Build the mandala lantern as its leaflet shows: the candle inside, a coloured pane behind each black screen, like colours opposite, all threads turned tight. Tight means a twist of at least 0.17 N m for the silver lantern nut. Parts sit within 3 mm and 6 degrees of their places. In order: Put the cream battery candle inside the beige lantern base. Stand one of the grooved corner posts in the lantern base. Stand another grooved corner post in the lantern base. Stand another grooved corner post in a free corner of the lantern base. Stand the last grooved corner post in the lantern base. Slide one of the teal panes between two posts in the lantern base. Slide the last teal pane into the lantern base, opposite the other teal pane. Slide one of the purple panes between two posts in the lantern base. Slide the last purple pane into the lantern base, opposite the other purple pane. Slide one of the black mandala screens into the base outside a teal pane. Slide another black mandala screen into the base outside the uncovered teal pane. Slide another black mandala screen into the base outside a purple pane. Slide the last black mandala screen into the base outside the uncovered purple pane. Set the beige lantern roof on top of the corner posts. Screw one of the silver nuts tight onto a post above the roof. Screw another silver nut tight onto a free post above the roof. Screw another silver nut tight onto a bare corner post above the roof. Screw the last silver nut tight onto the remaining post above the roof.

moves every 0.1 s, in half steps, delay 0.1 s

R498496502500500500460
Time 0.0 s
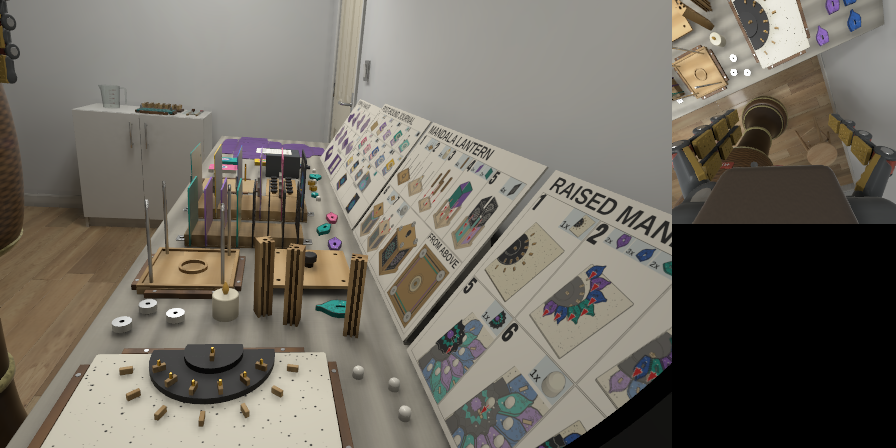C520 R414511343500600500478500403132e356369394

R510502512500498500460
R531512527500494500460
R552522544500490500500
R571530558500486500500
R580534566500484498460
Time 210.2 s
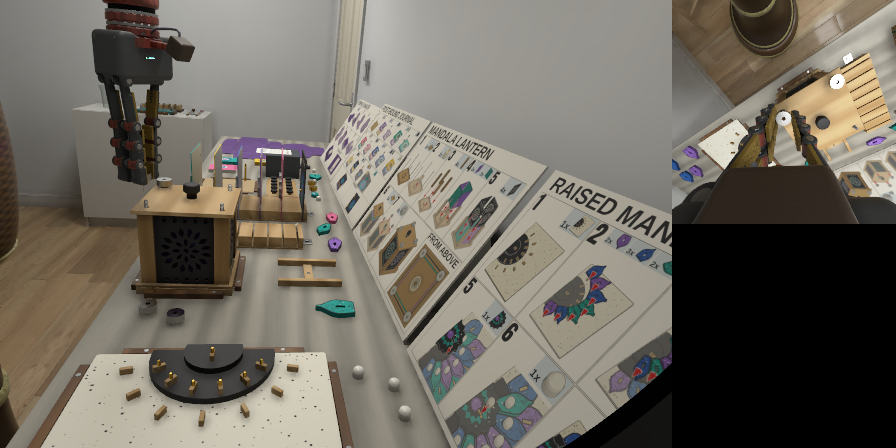C520 R435541403501600500538499592022e382380408

hold
hold
R503510497
R505522495
R503524495
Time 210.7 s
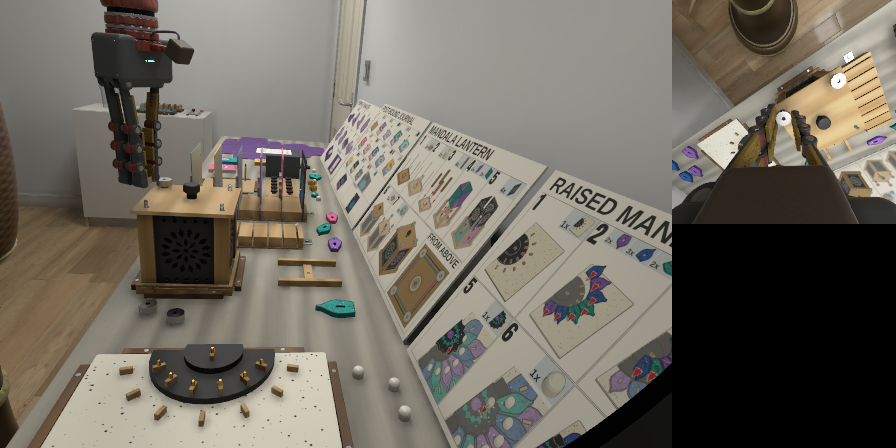C520 R435543403501600500538499592022e384382408

R501518496
R498510498
R496506499
R496504499
R496506499
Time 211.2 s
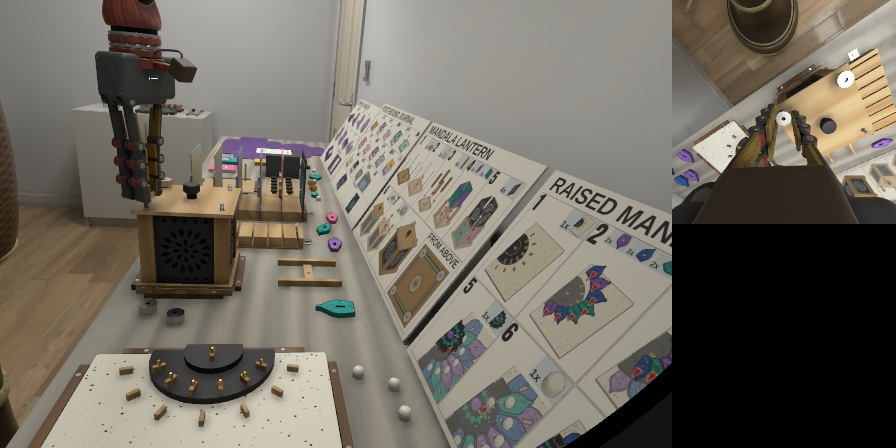C520 R436547402501600500538499592022e386385407

R498508500
R498508498
hold
hold
hold
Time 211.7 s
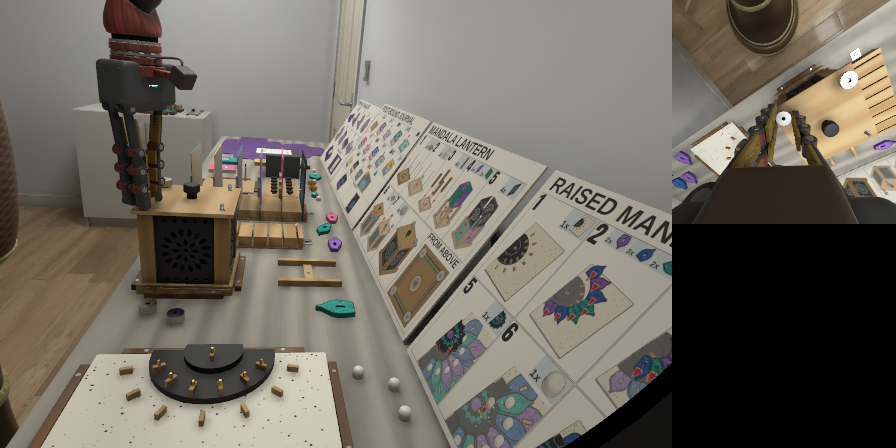C520 R436549402501600500538499592022e388386407

R496498499500548500500
R498498500500598500500
R498498498500614500500
R497498497500616500500
R497498497500618500500
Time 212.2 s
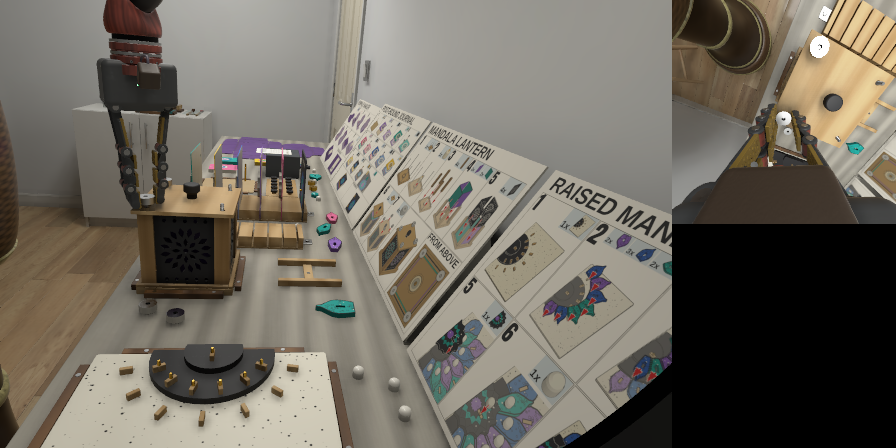C520 R436549402501600500588499547022e388386407

R497498497500616500500
R497498497500616500500
R497498497500618500500
R497498497500618500500
R497498497500616500500
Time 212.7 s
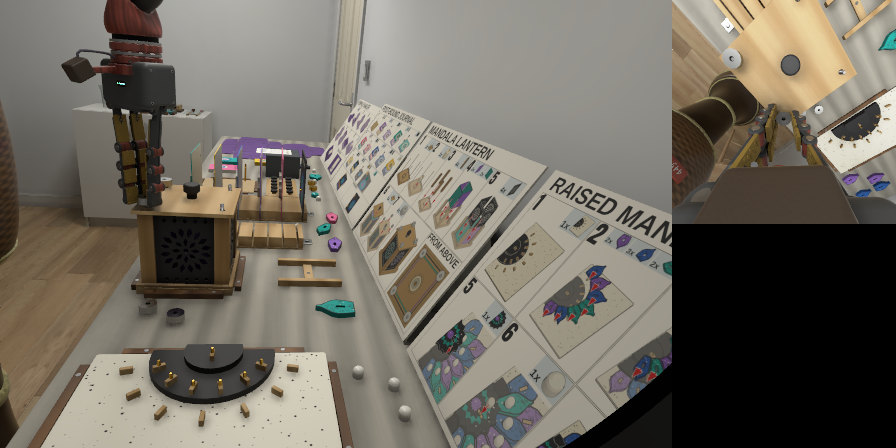C520 R436549402501600500574499433022e388386407

R497498497500616500500
R496498499500616500500
R496498499500616500500
R496498499500618500500
R496498499500618500500
